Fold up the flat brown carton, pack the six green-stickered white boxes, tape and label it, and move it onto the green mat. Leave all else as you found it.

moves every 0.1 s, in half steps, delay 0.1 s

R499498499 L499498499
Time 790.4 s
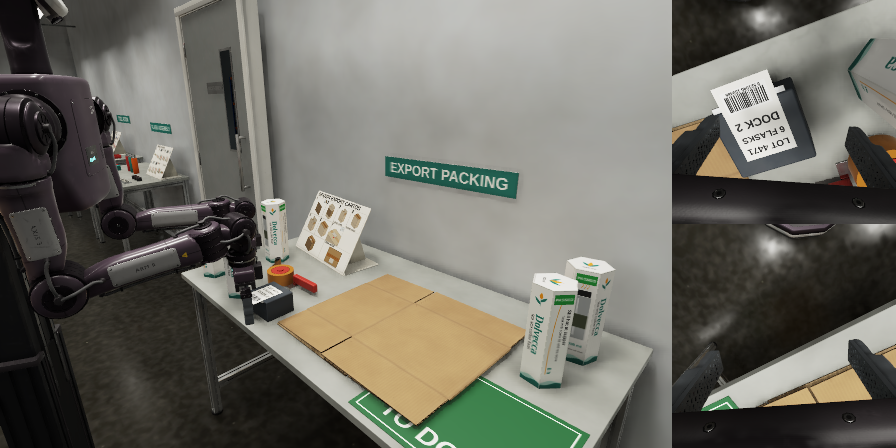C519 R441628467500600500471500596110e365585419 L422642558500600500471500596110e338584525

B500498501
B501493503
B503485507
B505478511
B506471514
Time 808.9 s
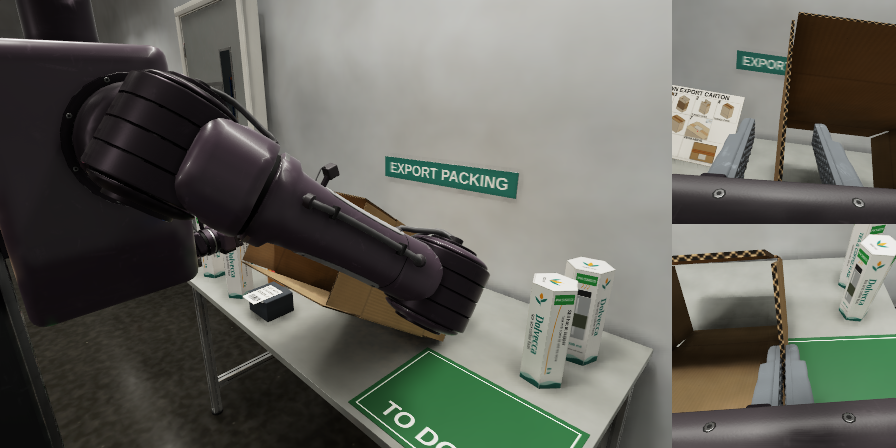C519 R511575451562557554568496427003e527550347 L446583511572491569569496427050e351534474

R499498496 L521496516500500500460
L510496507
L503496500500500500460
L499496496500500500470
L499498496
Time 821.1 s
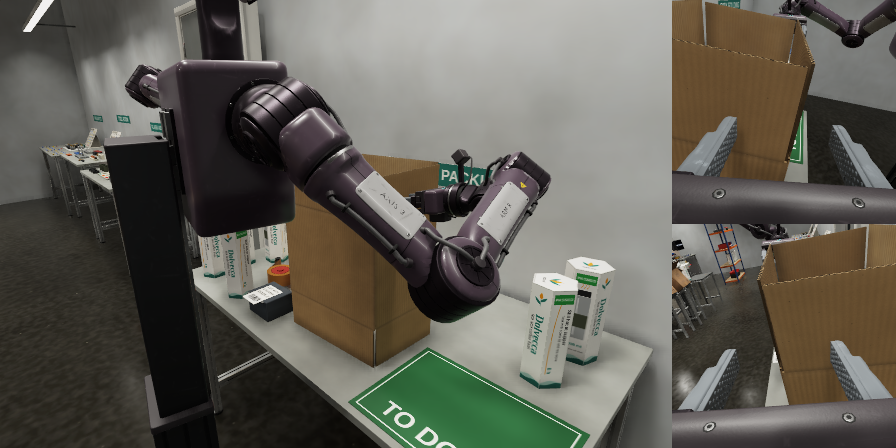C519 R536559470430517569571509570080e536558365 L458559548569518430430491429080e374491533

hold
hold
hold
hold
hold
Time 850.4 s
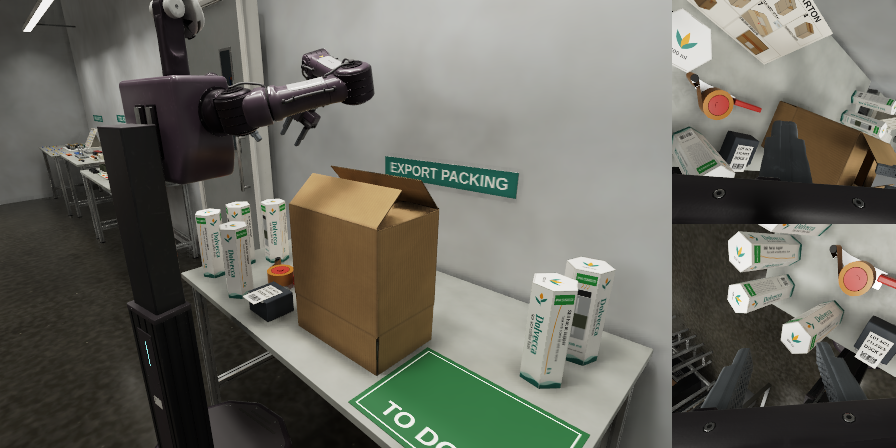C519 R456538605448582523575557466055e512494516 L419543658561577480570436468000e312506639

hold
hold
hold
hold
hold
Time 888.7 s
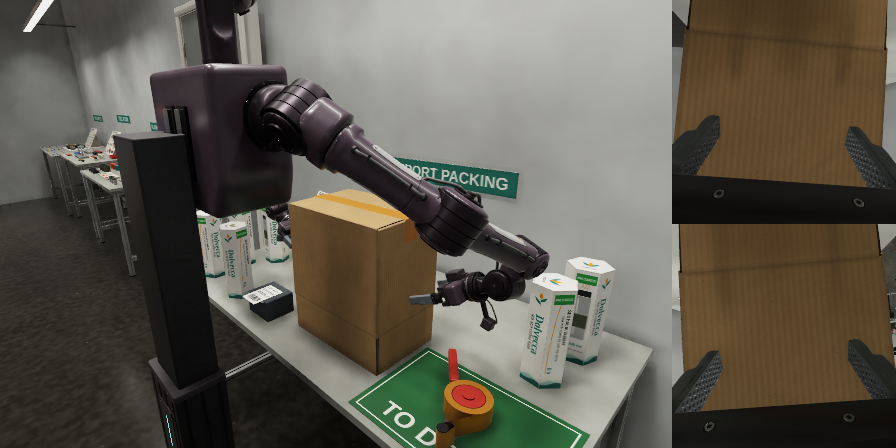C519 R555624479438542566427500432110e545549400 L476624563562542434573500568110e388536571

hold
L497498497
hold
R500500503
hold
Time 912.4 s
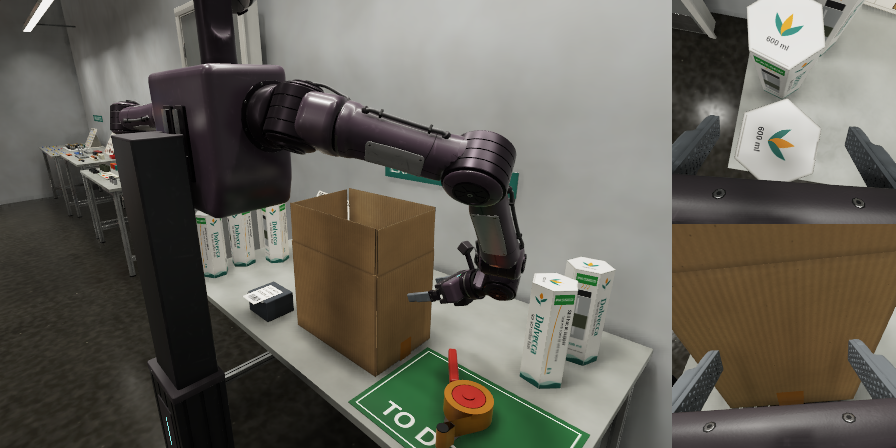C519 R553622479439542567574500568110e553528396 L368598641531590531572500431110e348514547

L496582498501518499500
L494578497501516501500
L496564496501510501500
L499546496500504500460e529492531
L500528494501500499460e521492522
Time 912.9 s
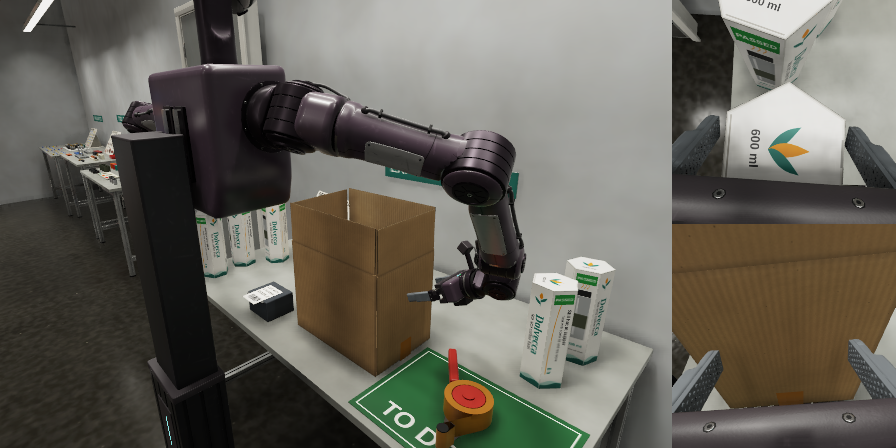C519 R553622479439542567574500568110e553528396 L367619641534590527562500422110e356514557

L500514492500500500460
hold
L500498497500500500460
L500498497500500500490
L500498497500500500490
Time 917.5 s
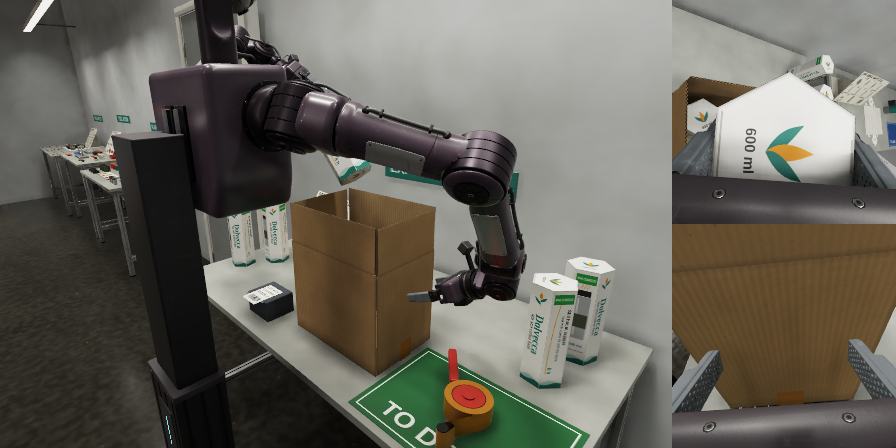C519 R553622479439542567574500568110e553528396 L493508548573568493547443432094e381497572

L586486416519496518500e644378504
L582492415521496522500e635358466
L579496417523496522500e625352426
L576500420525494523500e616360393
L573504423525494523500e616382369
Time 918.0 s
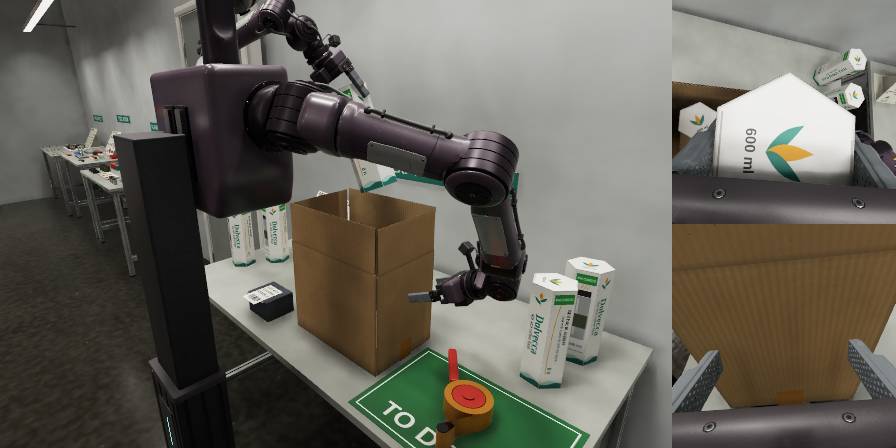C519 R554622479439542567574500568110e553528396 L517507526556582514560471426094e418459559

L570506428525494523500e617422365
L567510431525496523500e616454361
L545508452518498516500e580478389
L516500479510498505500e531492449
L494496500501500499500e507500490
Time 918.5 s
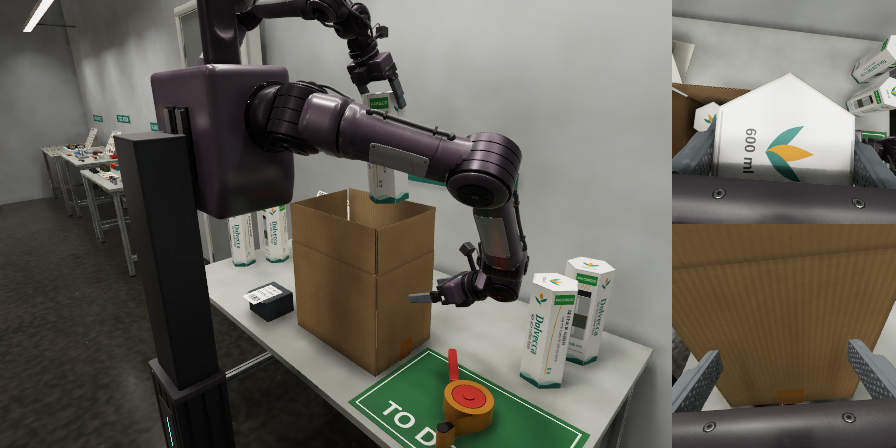C519 R554622478439542567574500568110e553528396 L533510511540586532566497425094e441446529

Le504502499
hold
hold
L503502494
L513532493500500503500e515502486
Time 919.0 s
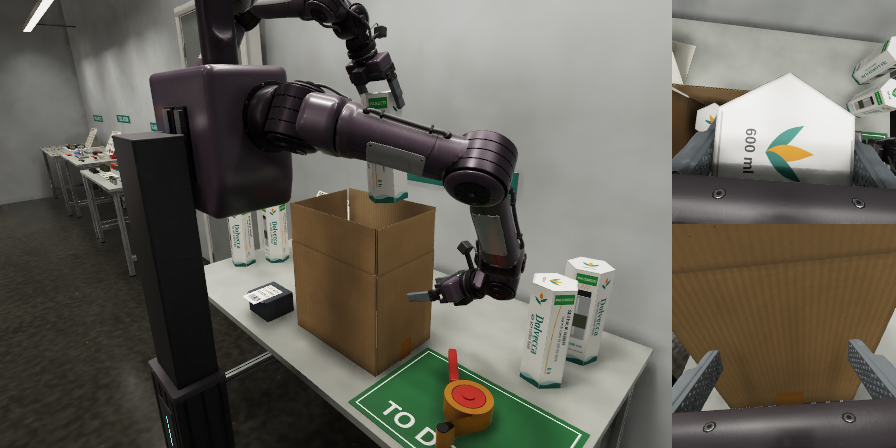C519 R553622479439542567574500568110e553528396 L532510512540586531566496425094e441446529

L521564496497500506500e532510487
L531580501497500508500e553526492
L539584504497502508500e564538489
L541586503498502507500e565544488
L537584501497500506500e564550495
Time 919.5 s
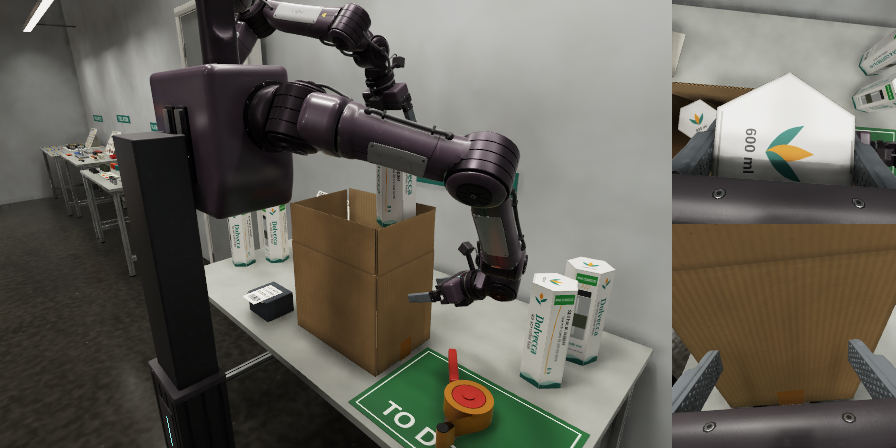C519 R554622479439542567574500568110e553528396 L543532512534589529566499425094e454453526

L523576503498500504500e554548502
L510568505500500503500e539540504
L497562503e531534504
L493564501e527532505
L494578500e530540502
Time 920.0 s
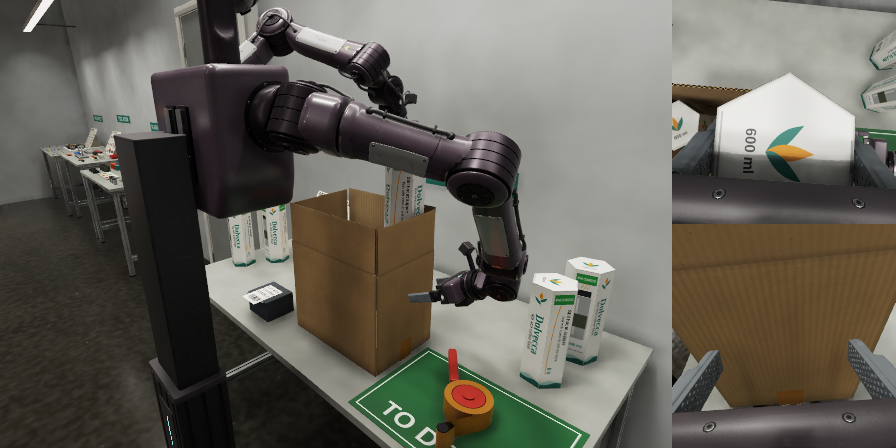C519 R554622479439542567574500568110e553528396 L547553512532590528566500425094e464463528

L496594501e535548500
L496602498e537552498
L496602498e539568507
L494604500e539590521
L493604501e533606529
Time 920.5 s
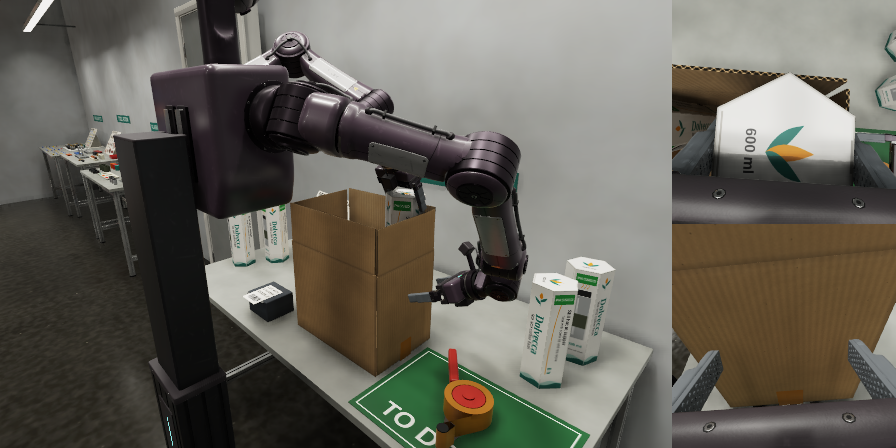C519 R554622479439542567574500568110e553528396 L548582512532590529566500425094e473480531

L493600501e526610525
L491608505e522616512
L499592499e512602510
L496582498e507586504
L493566498e500568500
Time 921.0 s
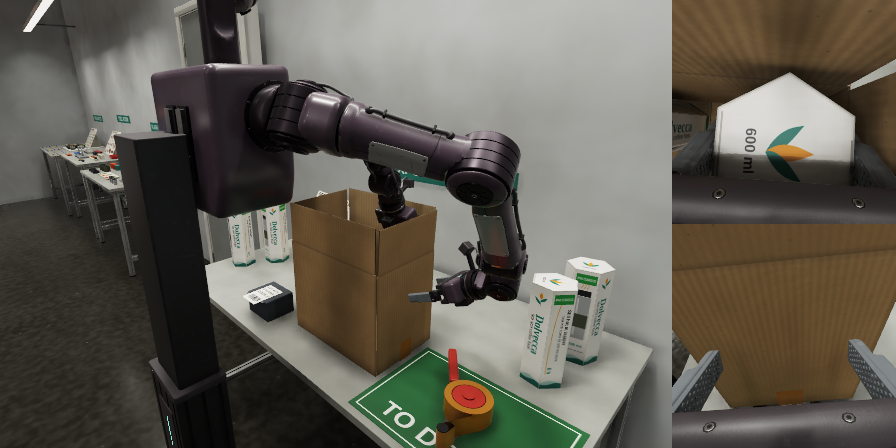C519 R554622479439542567574500568110e553528396 L547609513532590529566500425094e477508536

L494552497e499558499
L496534498e499544496
L496522498499500501514e497530500
L497508500500500500507
L497500500500500500500
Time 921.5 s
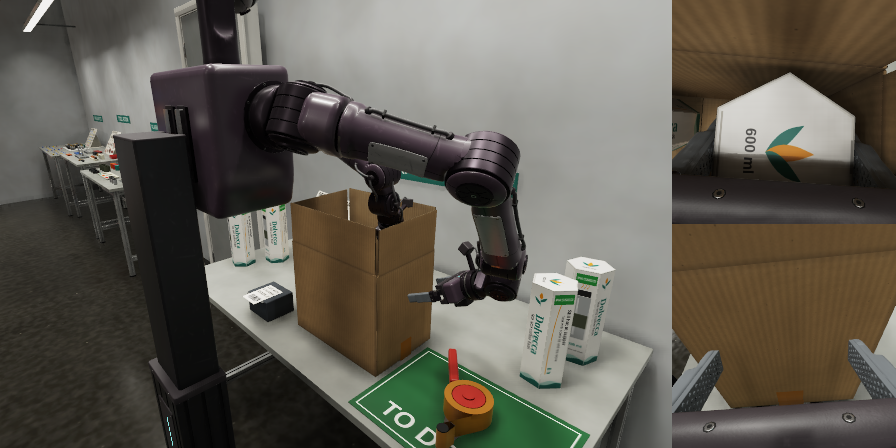C519 R554622479439542567574500568110e553528396 L547619513532590528566500425094e477518536

hold
hold
hold
L496496498
L496478501
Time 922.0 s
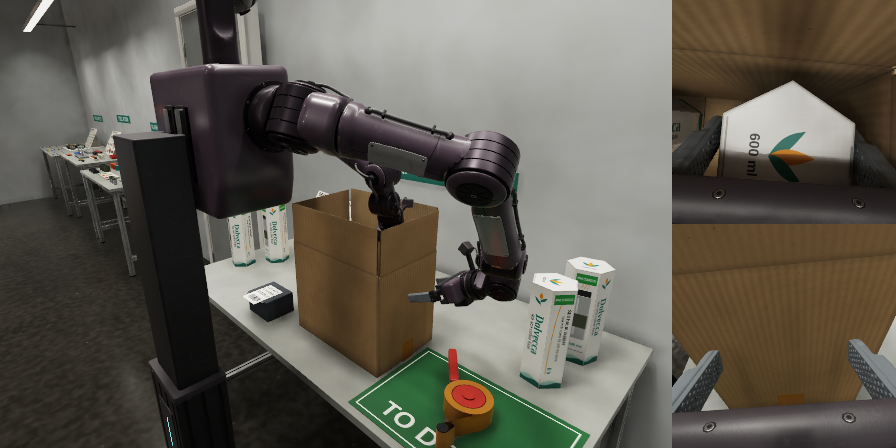C519 R554622479439542567574500568110e553528396 L547618512532590528566500425101e477518536

L496454501
L491432503
L487414504
L481400507
L477394508e485436522
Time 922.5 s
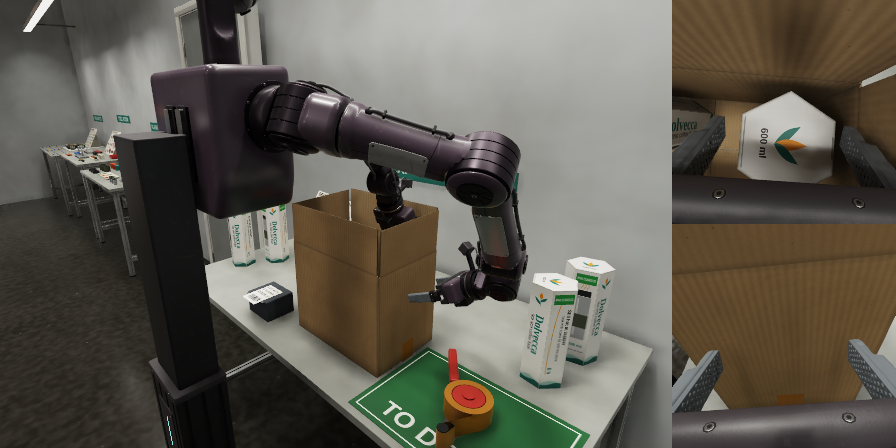C519 R554622479439542567574500568110e553528396 L545599513532590528566500425101e474507542

L474392508e483412511
L476390506e479392498
L483390505e475390485
L493398501e477408478
L496438498e486448483
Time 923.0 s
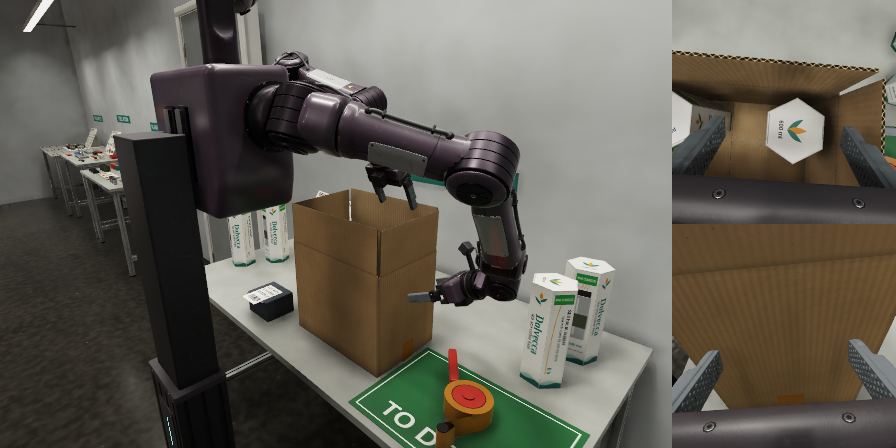C519 R553622479439542567574500568110e553528396 L541569515532590528566500425101e468480541

L497478500
hold
hold
hold
hold
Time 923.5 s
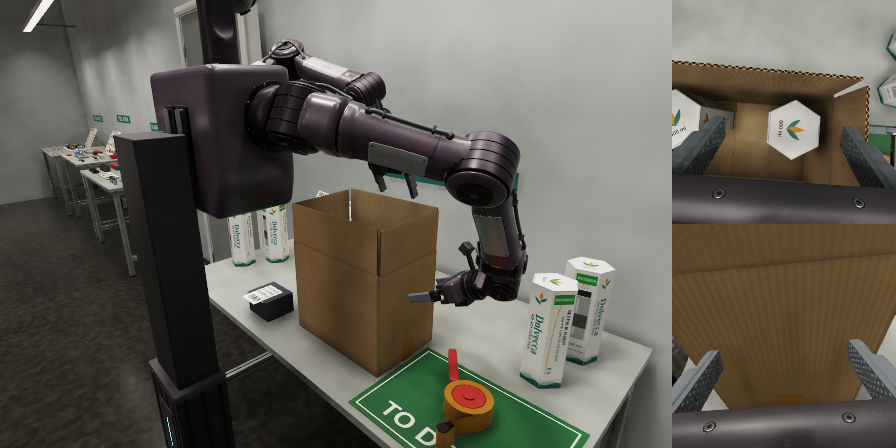C519 R554622479439542567574500568110e553528396 L541567515532591528566500425101e467478541

L493498498
L490498501
hold
hold
hold
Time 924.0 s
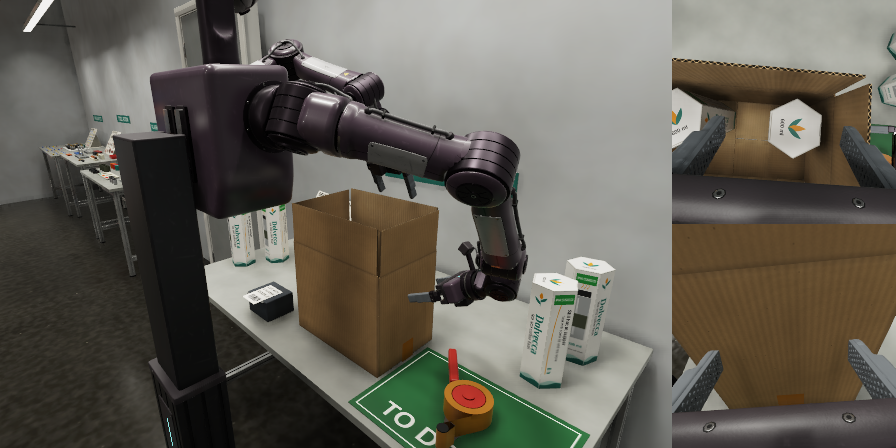C519 R554622479439542567574500568110e553528396 L540567515532591528566500425101e467478541

hold
R548484496487520498500
R598468493476540498500
R614454489473546498500
R609448488475542496500
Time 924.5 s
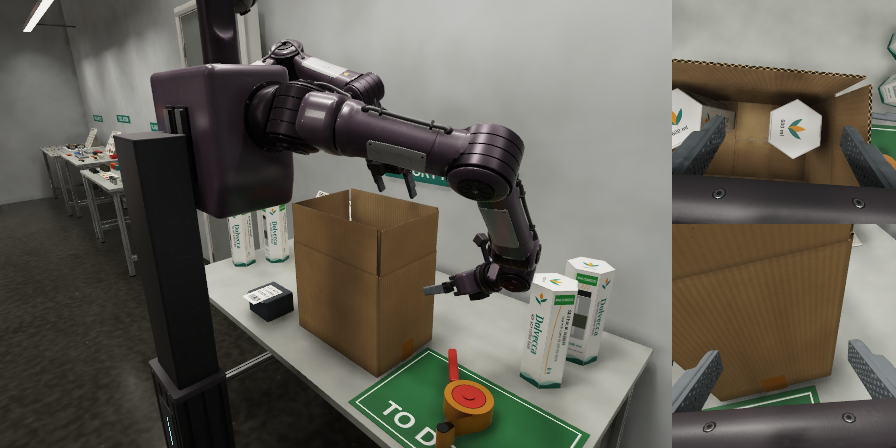C519 R571617477456553572587508548110e552523390 L541567515532591528566500425101e467478541

R608442489476540495500
R605440492477538497500
R604440490477538497500
R604438487477538497500
R605440483476540498500
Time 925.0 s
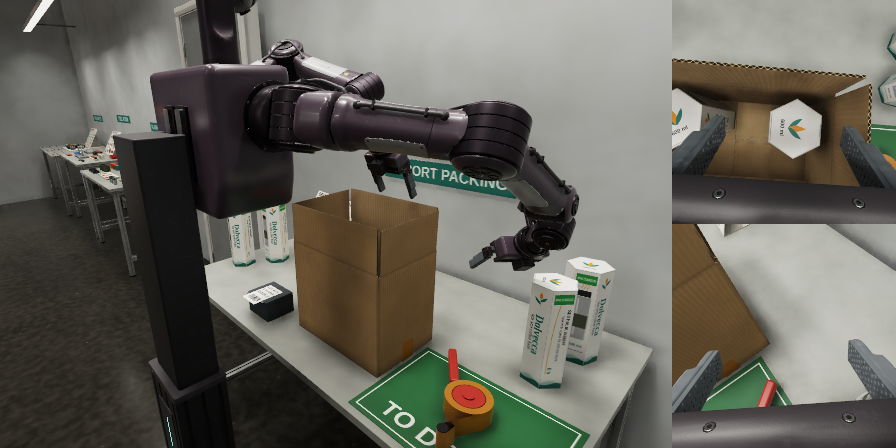C519 R601601474485570570599511511110e552515387 L541567515532591528566500425101e467478541

R605442486475542496500
R602456486472546496500
R594476486469552496500
R573510487468554495500
R547536489469550496500
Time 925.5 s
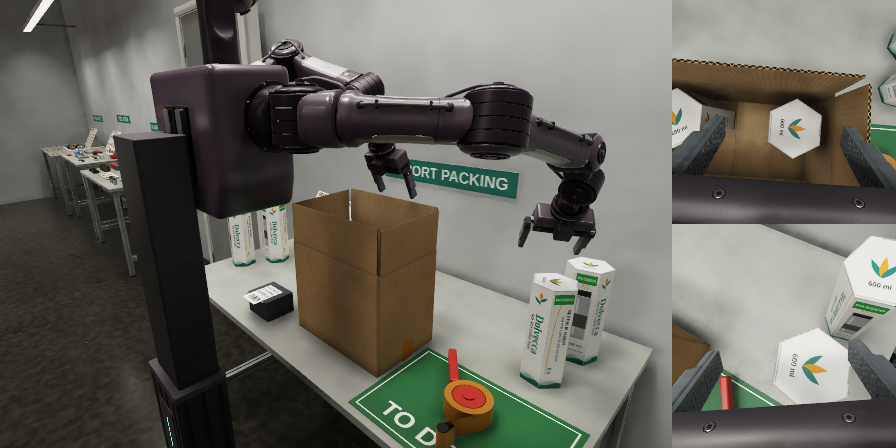C519 R628593470515586549593505463110e556511396 L541567515532591528566500425101e467478541

R520532492480530497500
hold
hold
hold
hold
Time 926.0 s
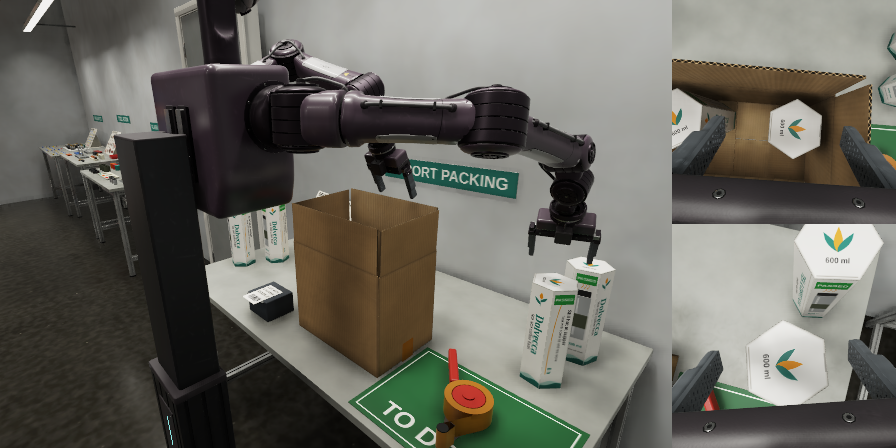C519 R631597469522590539587500451110e557512400 L540567515532590528566500425101e467478541

hold
hold
R493498504
hold
hold
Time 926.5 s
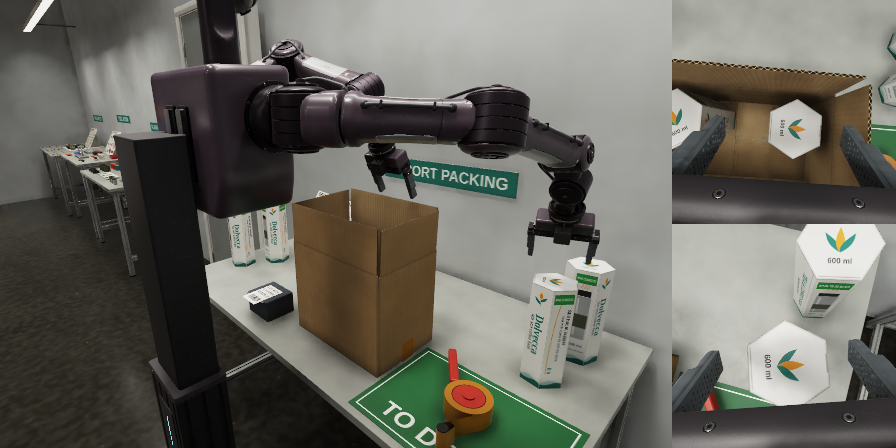C519 R631597470522590539587500451110e557512400 L541567515532591528566500425101e467478541

hold
R497534500
R497572500
R497584500500502500500
R497578500
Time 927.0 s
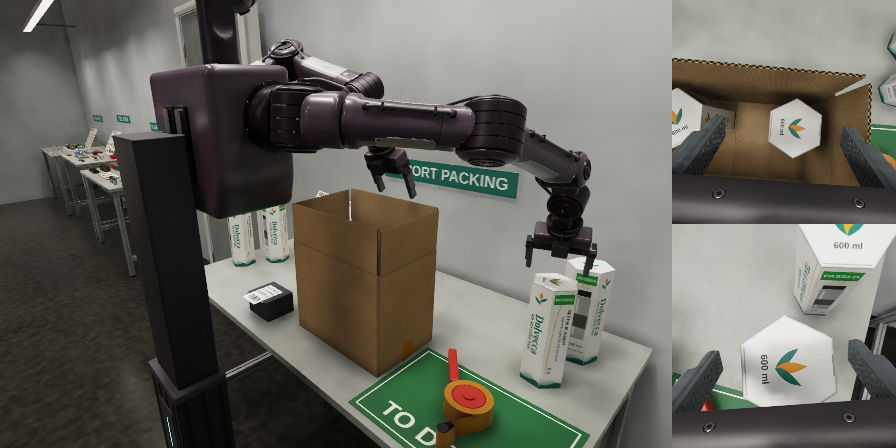C519 R631610469522590538587500450110e557517404 L541567515532591528566500425101e466478541

R494564500
R493546498499500499460
R494526497499500499460
R496512498500500500460
R497504500
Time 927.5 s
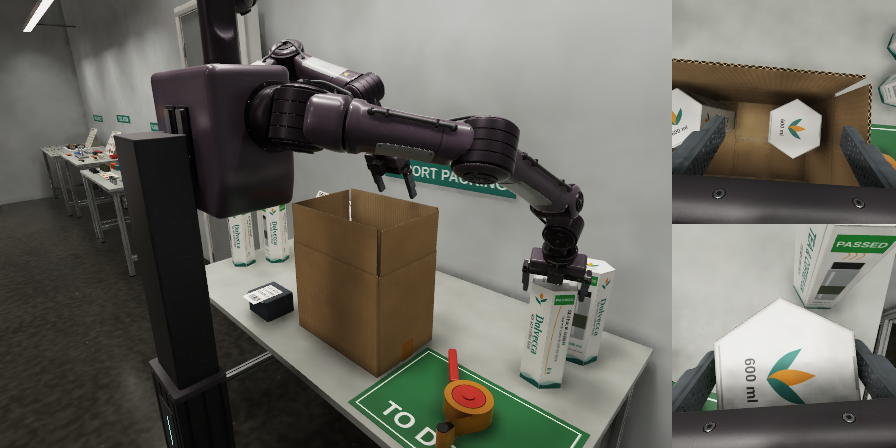C519 R631622469522590538587500450110e557523408 L540567515532591528566500425101e466478541

hold
R496496501500500500460
R494498500500500500490
R494498500500500500490
R494496500500500500490
R494490500
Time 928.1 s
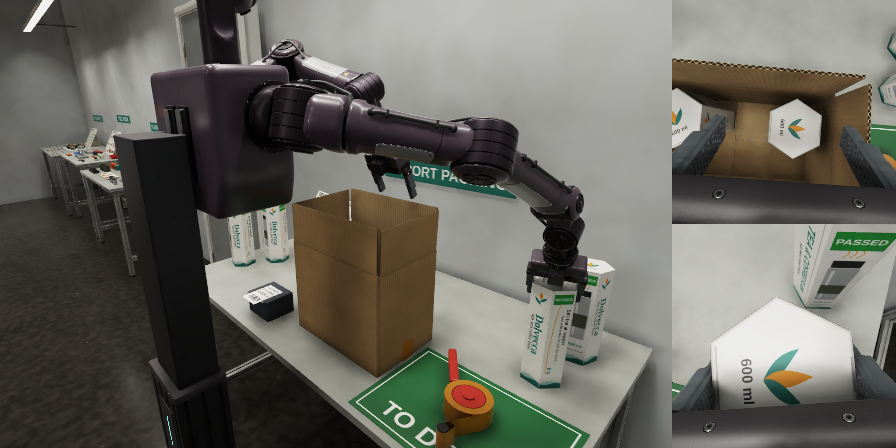C519 R631622469522590538587500450094e557523408 L541567515532591528566500425101e467478541

R494478500
R497446503
R497426500
R496442498
R493474498501500499500
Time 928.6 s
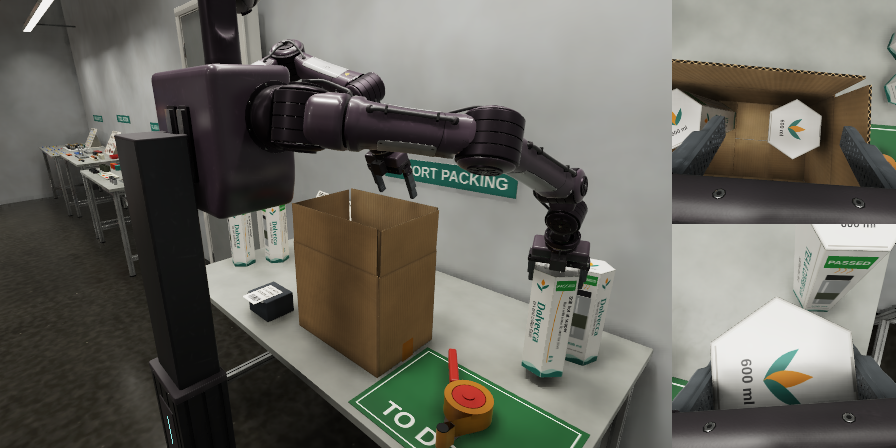C519 R631612469522590538587500450094e557518404 L540567515532591528566500425101e466478541

hold
hold
hold
hold
R496492498
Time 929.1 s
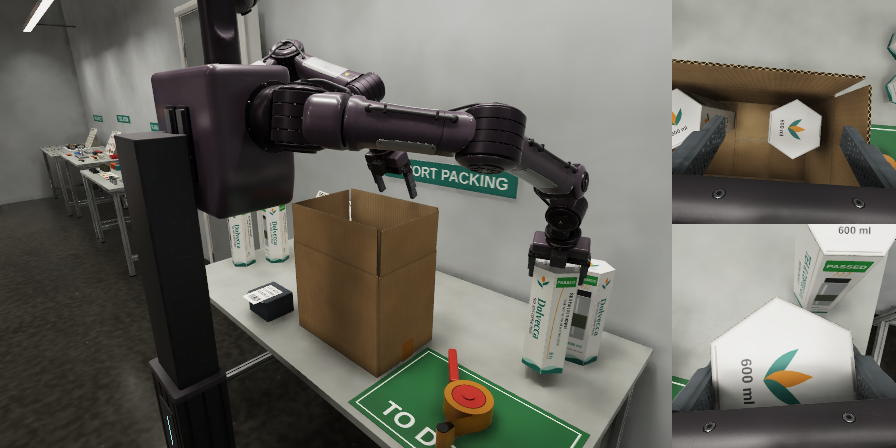C519 R631611469522590538587500450094e557518403 L541567515532591528566500425101e466478541

hold
hold
R496494498
hold
hold
L477490549500502497500
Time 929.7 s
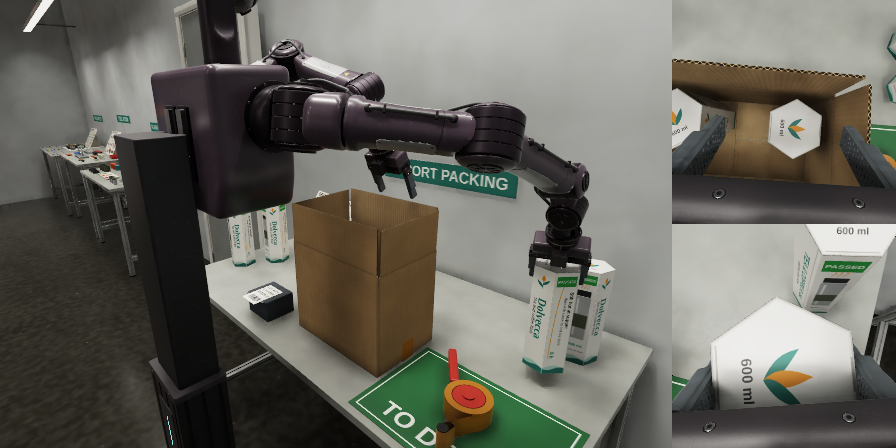C519 R631611469522590538587500450094e557517403 L541567515532591528566500425101e466478541

L459484596
L446482617499502496500
L440486614499502496500
L437490606e413498563
L435496600502500496500e409502555
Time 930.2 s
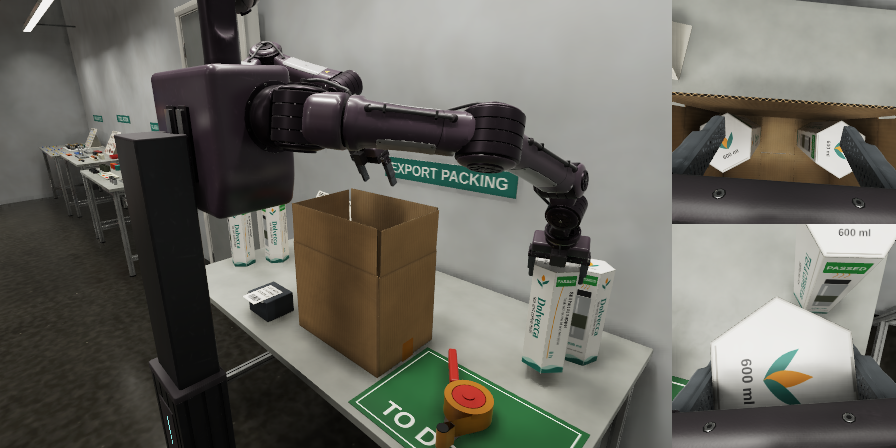C519 R631611470522590538587500450094e557517403 L527564544535590527565498424101e444476562

L431498596502502496500e401510552
L424502591500502497500e393518546
L415506588502502496500e386526539
L407512585502502496500e383534531
L403516578499500496500e379540521
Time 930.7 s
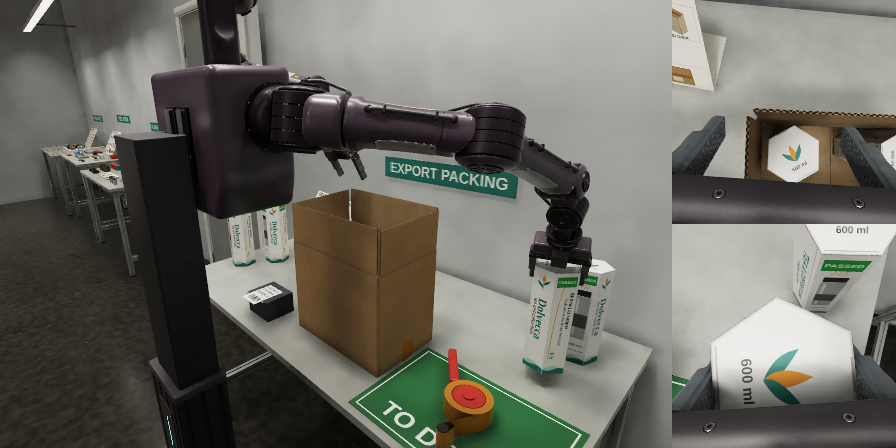C519 R631611469522590538587500450094e557518403 L506565568539588527563496422101e411481573

L399520568499500496500e377552509
L398522561500502497500e370574499
L394526553500502497500e370580482
L390528549500500497500e372584464
L388530542500500497500
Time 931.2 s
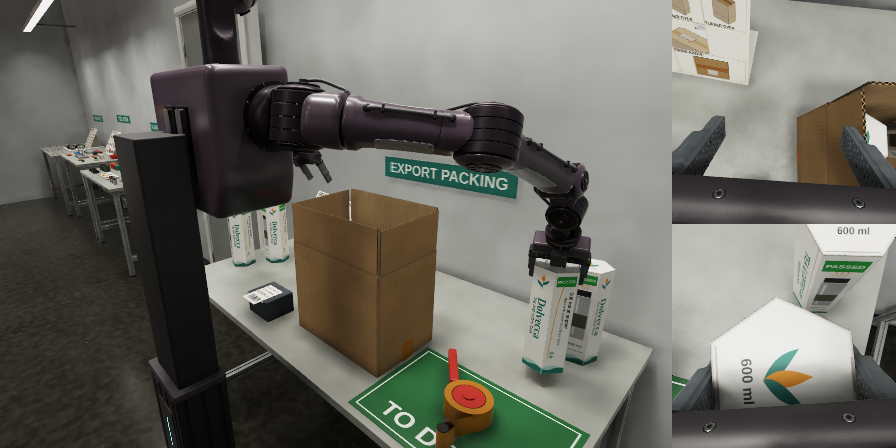C519 R631611469522590538587500450094e557518403 L478572584543587526561493421101e374502570

L384532538500500497500
L386532533502502496500
L385534526
L385536521500500497500e432560402
L385536518e445552401
